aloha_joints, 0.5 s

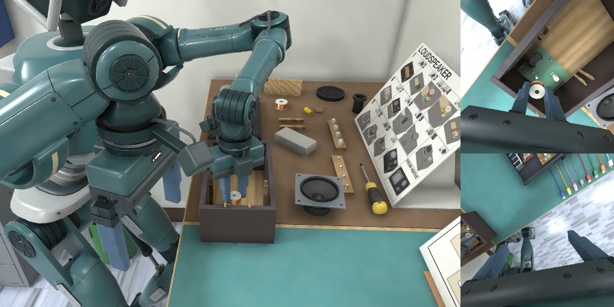R joints 123 63 -89 103 -66 115 -133, 382 -313 309, 0 0 -100, 0 -100 0, 110. L joints 102 16 -99 107 -80 82 -131, 371 0 105, 0 1 -100, 64 77 0, 27. Torso joints 320. Base. Camera 606 -600 656, -31 76 -57, 93 38 0
[1.788, 0.278, -1.731, 1.861, -1.394, 1.424, -2.279, 0.24, 2.145, 1.092, -1.546, 1.806, -1.156, 2.014, -2.328, 1.00, 0.320, 0.000, 0.000, 0.000]

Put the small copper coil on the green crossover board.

[1.715, 0.271, -1.792, 1.871, -1.495, 1.353, -2.255, 0.01, 2.144, 1.092, -1.546, 1.806, -1.156, 2.014, -2.328, 1.00, 0.320, 0.000, 0.000, 0.000]
